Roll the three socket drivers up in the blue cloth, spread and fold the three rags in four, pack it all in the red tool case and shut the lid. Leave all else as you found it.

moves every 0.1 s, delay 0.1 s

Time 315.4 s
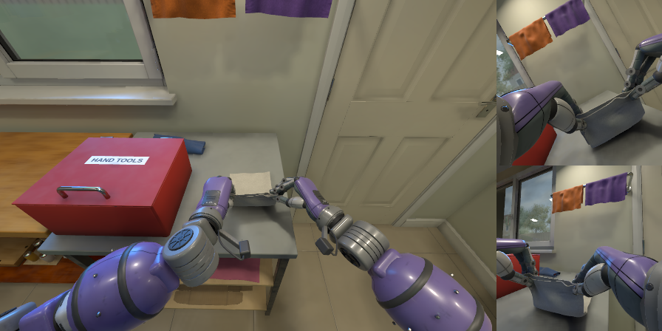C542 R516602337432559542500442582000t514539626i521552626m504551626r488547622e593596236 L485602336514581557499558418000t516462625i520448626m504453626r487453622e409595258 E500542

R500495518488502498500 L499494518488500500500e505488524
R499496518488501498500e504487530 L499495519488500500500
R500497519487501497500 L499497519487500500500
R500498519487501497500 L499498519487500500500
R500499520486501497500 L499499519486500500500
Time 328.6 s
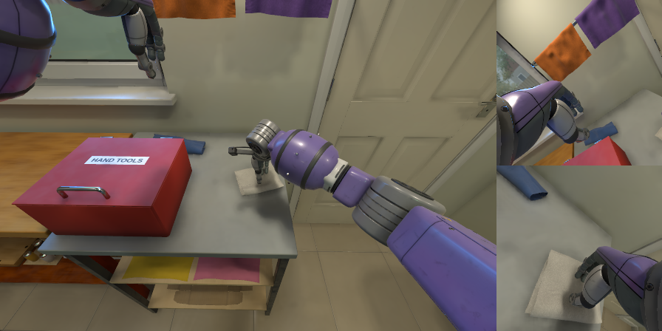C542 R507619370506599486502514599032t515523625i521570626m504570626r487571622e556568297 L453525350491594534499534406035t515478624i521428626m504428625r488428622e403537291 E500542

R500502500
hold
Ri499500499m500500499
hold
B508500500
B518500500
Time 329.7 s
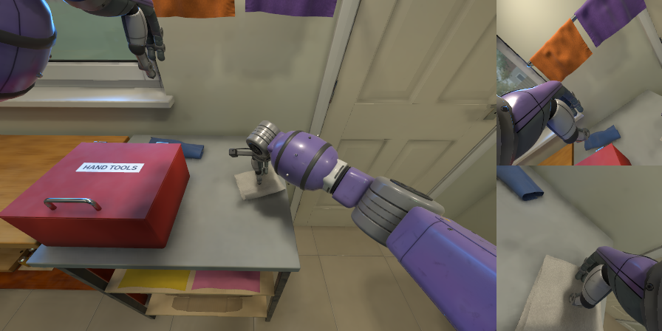C542 R507621369506599486501514599031t515523625i520568624m504570625r487571622e556568296 L453525350491594534499534406035t515478624i521428626m504428625r488428622e403537290 E500542

B502500500
Ri500501500 B504500500
B506500500
B506500500
Ri500503500 B507500500
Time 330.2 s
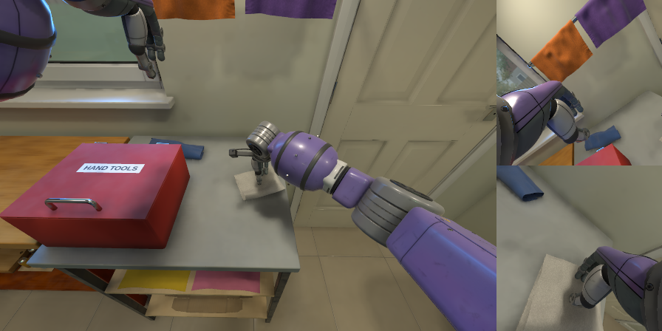C542 R507620370506599486501514599032t515523625i521569626m504570625r487571622e556568297 L453525350491594534499534406035t515478624i521428626m504428625r488428622e403537291 E500542

B508500500
Ri500503500 B508500500
B509500499
B509500499
B510500500
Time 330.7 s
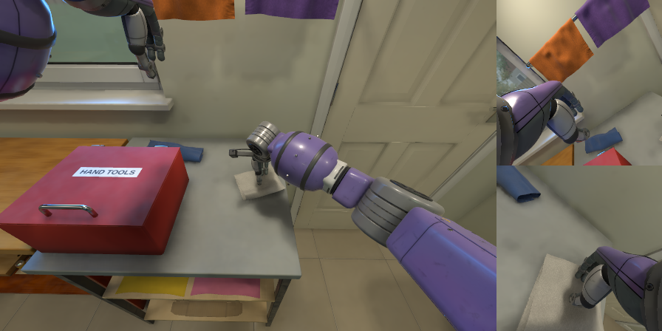C542 R507620370506599486501514599032t515523625i521570625m504570625r487571622e556568297 L453525350491594534499534406035t515478624i521428626m504428625r488428622e403537291 E500542

Ri500502501 B510500500
B511500500
B511500500
B511500500
B511500500
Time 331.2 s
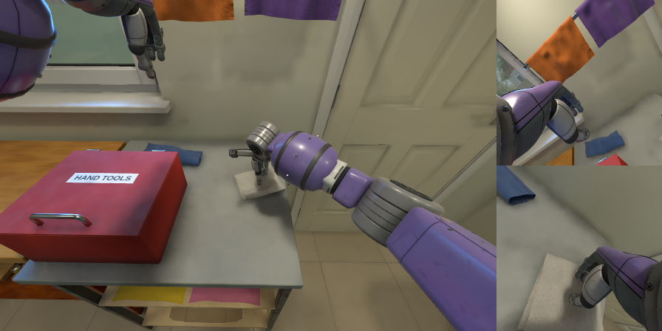C542 R507620370506599486501514599032t515523625i521570626m504570625r487571622e556568297 L453525350491594534499534406035t515478624i521428626m504428625r488428622e403537291 E500542

B511500500
B512500500
B511499500
B511499500
B510500500
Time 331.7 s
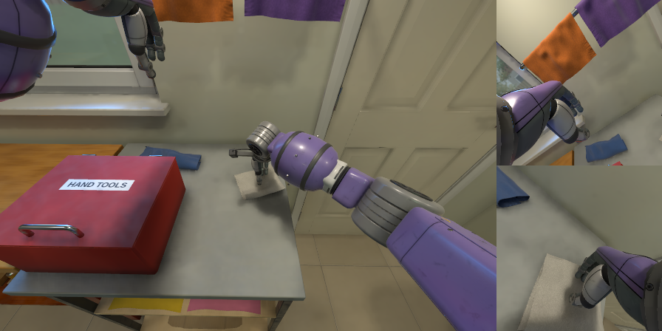C542 R507620370506599486501514599032t515523625i521570626m504570625r487571622e556568297 L453525350492594534499534406035t515478624i521428626m504428625r488428622e403537291 E500542

B510500500
B510500500
B509500500
B508500500
B508500500
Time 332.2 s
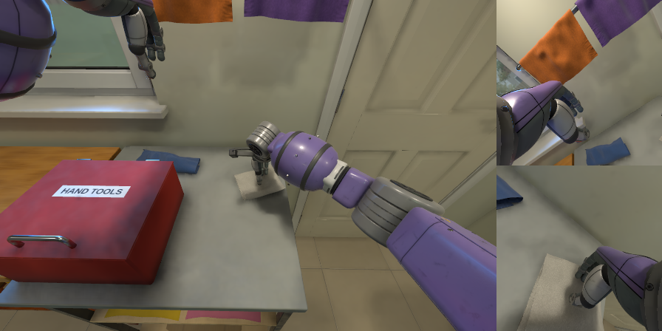C542 R507620370506599486501514599032t515523625i521570626m504570625r487571622e556568297 L453525350491594534499534406035t515478624i521428626m504428625r488428622e403537291 E500542

Ri500503500 B507500500
B506500500
B505500500
B505500500
hold
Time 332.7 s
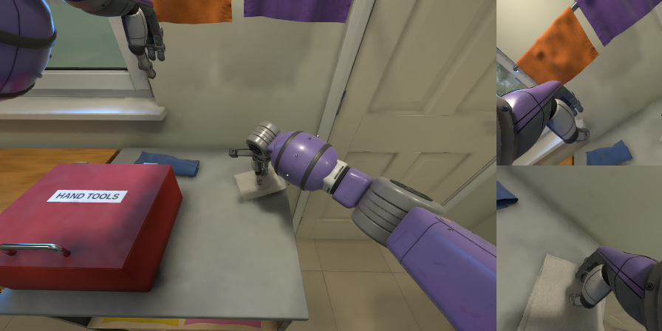C542 R507620370506599486501514599032t515523625i521571625m504570625r487571622e556568297 L453525350491594534499534406035t515478624i521428626m504428625r488428622e403537291 E500542

B502500500
hold
Ri501502501
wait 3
R500500500
hold
hold
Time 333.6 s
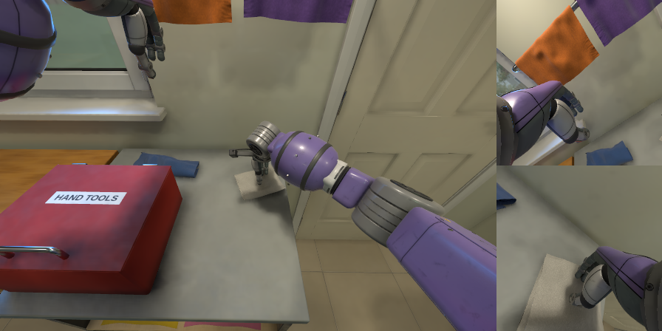C542 R507620370506599486501514599033t515523625i521571626m504570625r487571622e556568297 L453525350491594534499534406035t515478624i521428626m504428625r488428622e403537291 E500542

hold
Ri500501500
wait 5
R500500500i499501500
hold
hold
hold
hold
Ri501500500
hold
R500501501
R500502502
R499502504501500500500
R499502507i500501500
R499502511501500499500
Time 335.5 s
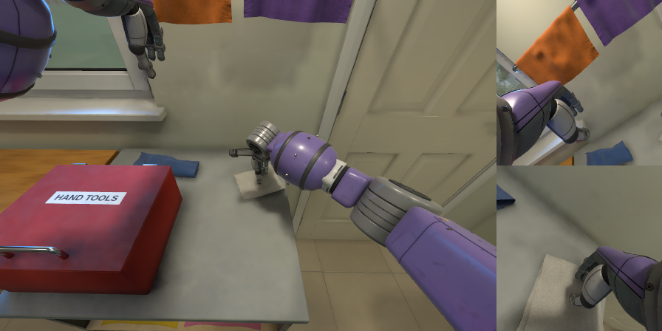C542 R507621371506599487501513599032t515523625i521569625m504570625r487571622e555568297 L453525350491594534499534406035t515478624i521428626m504428625r488428622e403537291 E500542

R499501514501500500500
R499501517502500500500
R499501518502500500500i500503501
R499501519502500500500i500504501
R499501518502500500500
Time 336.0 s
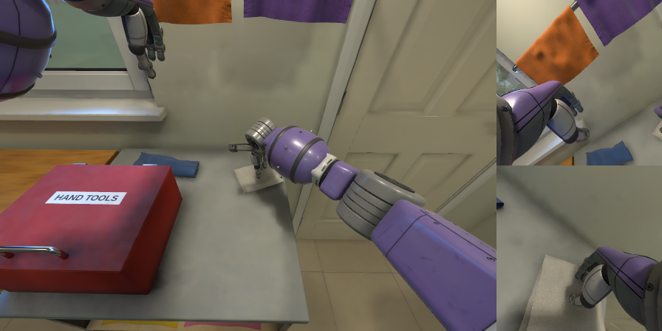C542 R506621379507599489501511599032t515523625i521569625m504570625r487571622e549565299 L453525350491594534499534406035t515478624i521428626m504428625r488428622e403537291 E500542

R499501516
R499501511501500500500i500504501
R499501506501500500500
R500501502
Ri500504500
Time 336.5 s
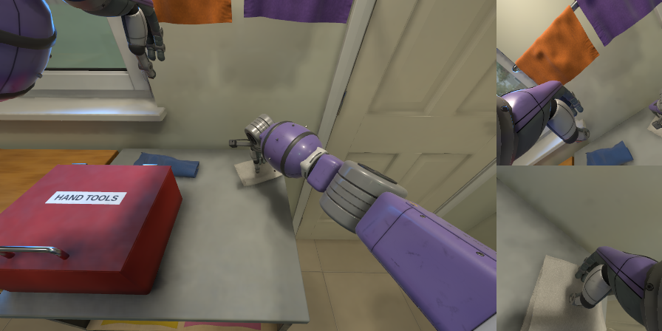C542 R506621385507599491501509600032t515523625i521570625m504570625r487571622e541562301 L453525350491594534499534406035t515478624i521428626m504428625r488428622e403537291 E500542

hold
E501496
E506476
E514446
Ri501502501 E522415
Ri501501501 E527399
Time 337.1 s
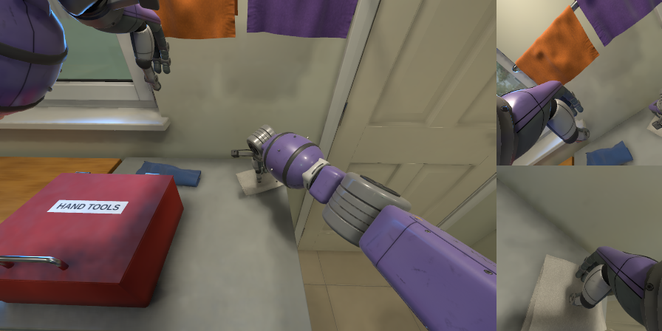C538 R509622384507599491503508600033t515523625i521572625m504570625r487571622e543563299 L456526350492594534497534406035t515478624i521428626m504428625r488428622e404538292 E501538

E526404
E519431
Ri500501500
hold
hold
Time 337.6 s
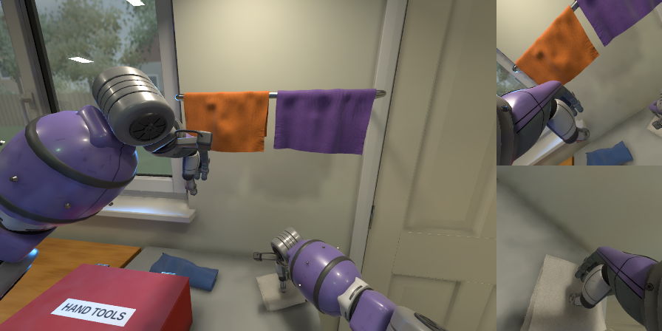C513 R527630381506599491515508599033t515523625i521571626m504570625r487571622e550572292 L470534353496594535486534407035t515478624i521428626m504428625r488428622e412546302 E508513

Ri500501500
hold
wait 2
Ri500500501 Le494493497
Le487484493
Le483479490
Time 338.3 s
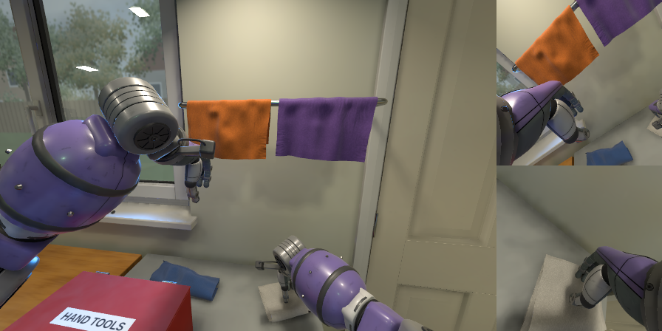C512 R528631381505599491515508598033t515523625i521571625m504570625r487571622e551572292 L471535354497594535485534407035t515478624i521428626m504428625r488428622e412546302 E508512

Le484476489
Ri500500499 Le486476489
Le488477489
Le491483491
hold
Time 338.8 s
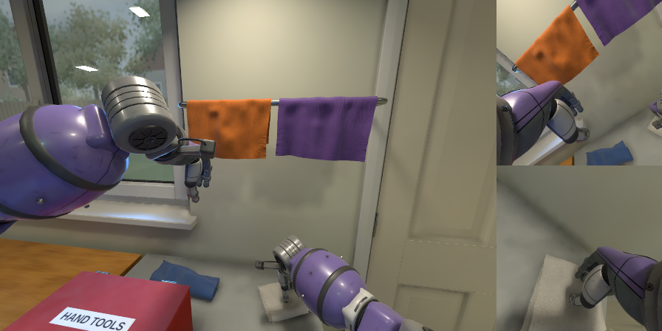C512 R528630380505599491515508598033t515523625i521571625m504570625r487571622e551572292 L471535353496594535485534407035t515478624i521428626m504428625r488428622e404533297 E508512

hold
hold
hold
R500497499500500500500 L499498501503500500500
R499493499501500500500t500499500i501501501m500501501r500501500 L498497502506500500500r500499500
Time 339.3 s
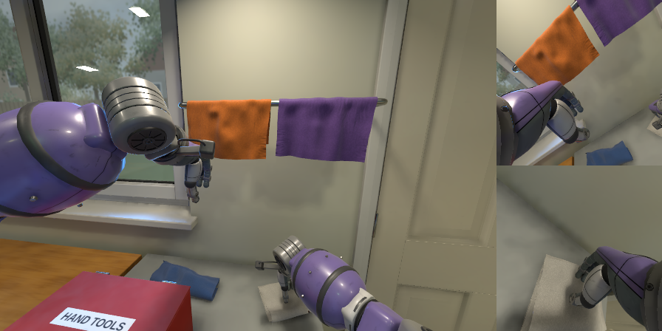C512 R528631381505599491515508598033t515523625i521571625m504570625r487571622e551572292 L471535354497593535485535407035t515478624i521428626m504428625r488428622e403532296 E508512

R499489499502500500500 L497495503508499499500
R499486498502500501500i500501500m500501500 L496495504509499499500
R499484497503500501500 L495495505511499499500
R499483497504500500500m500501500 L495495505511500499500t500501500m500499500
R498482496505500500500 L496495505511500499500
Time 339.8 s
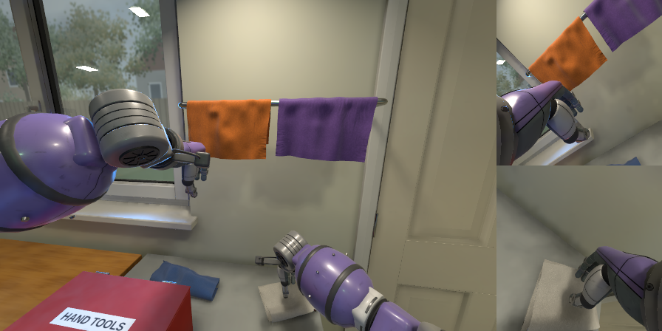C512 R527624380505600495515504599035t515522625i521572625m504571625r487572622e556572291 L469532356497586550487550414035t515478624i521428626m504428625r488427622e400534294 E508512

R498481496505500501500t500499500m500501500r500501500 L496496505511499499500
R497478495507500501500e519499496 L496497505512499499500e492505493
R497476494510500501500i500501500e520499496 L495497506513499499500i500499500
R496474493512500500500 L495496507514499499500
R495473492513500500500t500499500m500501500r500501500 L495496507514499499500
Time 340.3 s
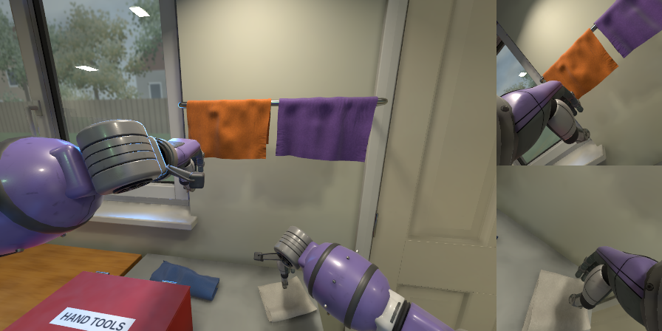C512 R526613378504599509515490598036t515521624i521572625m504572625r487573622e565572289 L467529360498574568489567427037t515479624i521428626m504427625r488427622e396537291 E508512

R495472491515499500500 L495497507514499499500
R495469491516499501500 L494497508515499499500t500501500m500499500r500499500
R494469491517499501500 L495497508515499499500
R494468491518499500500i500501500 L495497508515499499500
R494469491518499500500e512501494 L495497509514498499500
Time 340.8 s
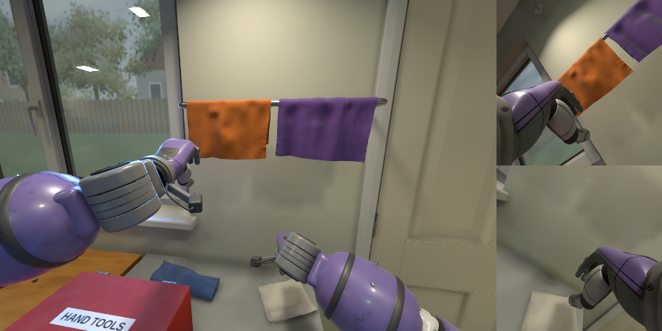C512 R523597374503593538514462592037t515521624i521573625m504573625r487574622e574575285 L464526364498553585492584447038t515480624i521427626m504426625r488426622e393543288 E508512

R494469490519499500500 L495497509514498499500i500499500
R494469490519498500500 L495497508515499498500
R494471491519498499500t500499500m500501500r500501500 L495498508514499498500
R494471491519498499500 L495498508514498499500e501508500
R494473492518498499500 L496498508513498499500t500501500r500499500
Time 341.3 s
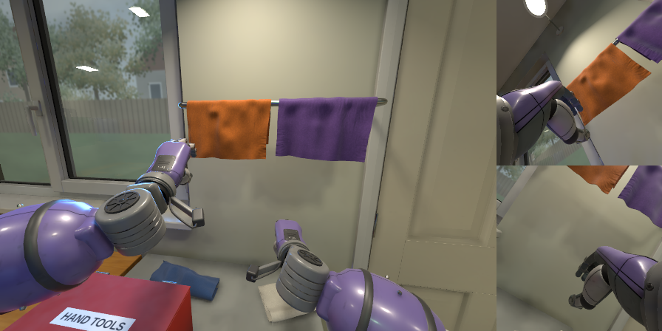C512 R519580370503575567511434574038t515520624i521574625m504574625r487574622e579576281 L461524369497531595496595469039t515480624i521426626m504426625r488426622e393549288 E508512

R495473492517498500500e504502497 L496498508512499499500
R494476493516498500500e503502498 L497500507511499499500
R495477493515498499500e502502498 L496499507510499498500
R496481494514498499500e501502498 L497499506509499498500
R497484495512499499500 L498499505507499499500
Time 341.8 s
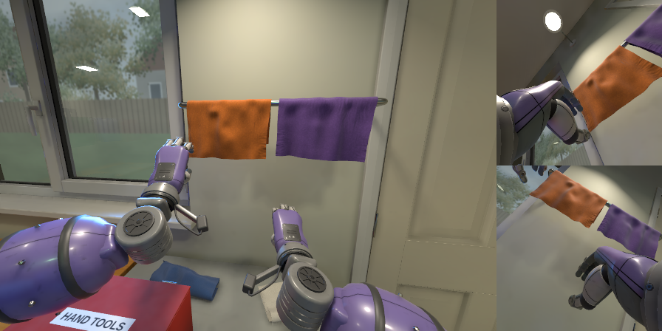C512 R517565367501552585508415552039t514520624i521574625m504574625r487575622e581578279 L459522373495511599499599489039t515480624i521426626m504426625r488425622e394553288 E508512

R497487496510499499500 L499500504506499500500
R498492498 L499499502
hold
R500499500501500500500
hold
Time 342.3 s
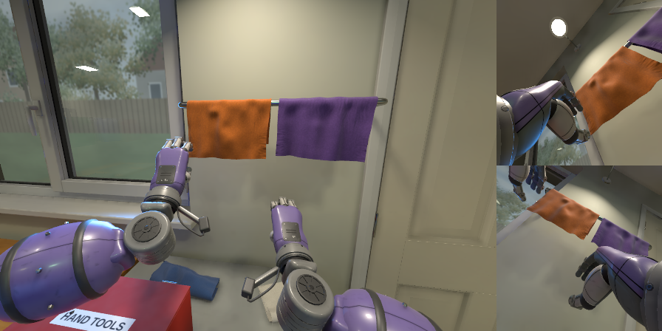C512 R516560366500542591506409542039t514520624i521574625m504574625r487575622e581578279 L459522374494504600499600496039t515480624i521426626m504426625r488425622e395555289 E508512

hold
R498495501503499500500 L499500501502500499500
R496488501507499499500 L499501502504500499500
R494484502510499499500 L499501504506500499500
R493481502512499499500 L499501505506500499500
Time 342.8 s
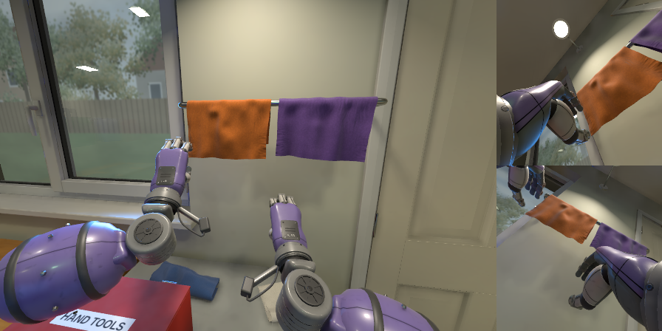C512 R514557366500535594505407535039t514520624i521574625m504574625r487575622e580579279 L458522375494500600500600500039t515480624i521426626m504426625r488425622e395556289 E508512

R492480503514498499500e495497504 L498501505507499499500
R493479503514498498500e496495505 L498502505508499499500
R493478504515498498500e494496505 L499502506508500499500
R493479505515498498500e493497505 L499502506508500499500
R493479505515498498500e492496506 L498500506508499498500
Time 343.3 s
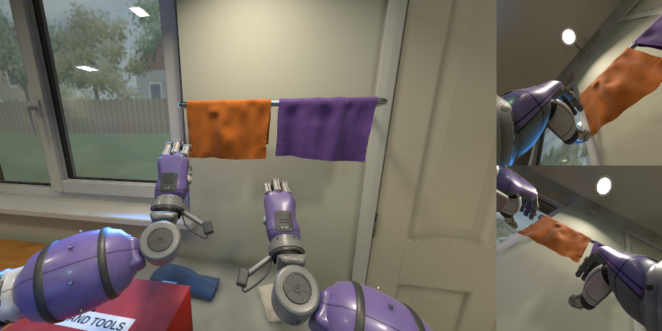C512 R511545368497511599502401511039t514520624i521574625m504574625r487575622e578578281 L458522378493487599502599513039t515480624i521426626m504426625r488425622e398559291 E508512

R494481505515498498500e493495507 L499502507508499498500
R494481505514498498500 L500501507508500499500
R495483506513498498500 L499502507508500499500
R496484507513499498500 L499501508507499499500
R497486508513499498500 L500501509507499499500
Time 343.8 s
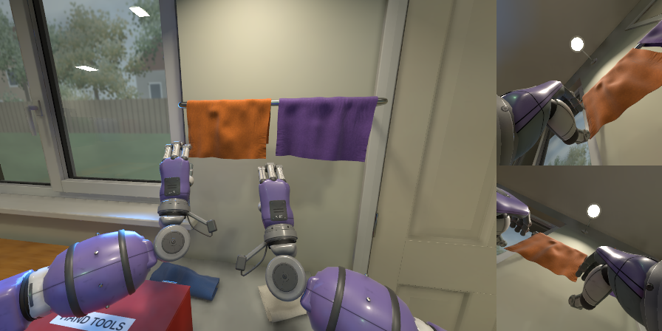C512 R508534371494486599498401486039t514520624i521574625m504574625r487575622e574575284 L457522381492473596504596527039t515480624i521426626m504426625r488425622e403562294 E508512

R498487511513499498500 L501500510508500499500
R499486513513499498500 L501501510508500498500
R498488514512499498500 L500501511508499498500
R499488514511499498500 L500501511508499499500
R499489514511499498500 L501500511507499499500
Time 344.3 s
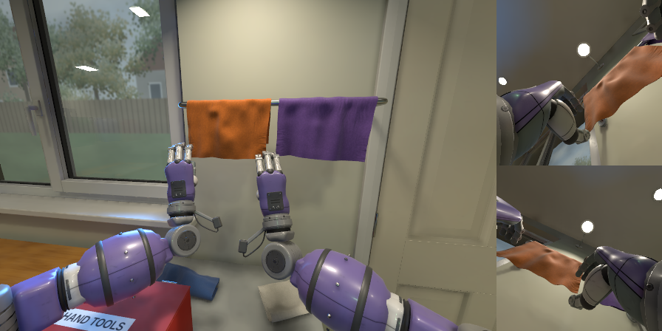C512 R506527377491464593494407464039t514520624i521574625m504574625r487575622e567570289 L457522386490460591506591541039t515480624i521426626m504426625r488425622e410564298 E508512

R499490513510499498500 L501500510506500499500
R499492511508499499500 L501500508505500499500
R500495509505499499500 L500501506504500499500
hold
R501499501501500500500
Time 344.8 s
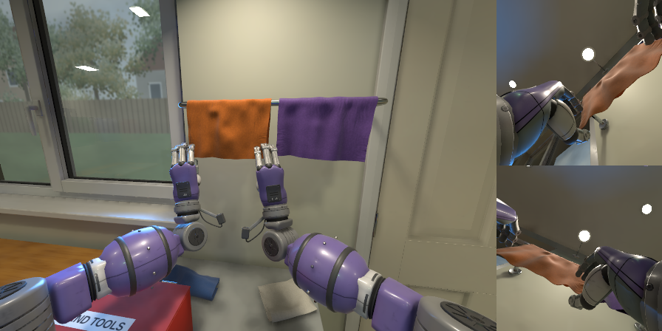C512 R506522382488452587493413451039t514520624i521574625m504574625r487575622e558564293 L457522390489451587508587549039t515480624i521426626m504426625r488425622e418564302 E508512

hold
hold
R500498502 L500499501
R501497503 L500497502
R501495503 L501495502
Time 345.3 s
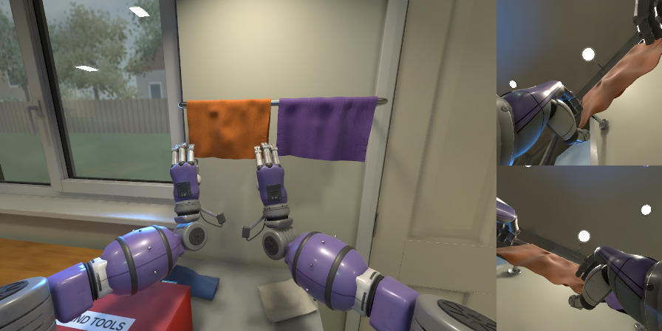C512 R506521383489451587493414450039t514520624i521574625m504574625r487575622e557564293 L457521390489452587508587549039t515480624i521426626m504426625r488425622e418564302 E508512

R501494503 L501494502
R501492502 L500492501
R501491500 L499491500
R501490499 L500491499e498493501
R500491499 L500492499
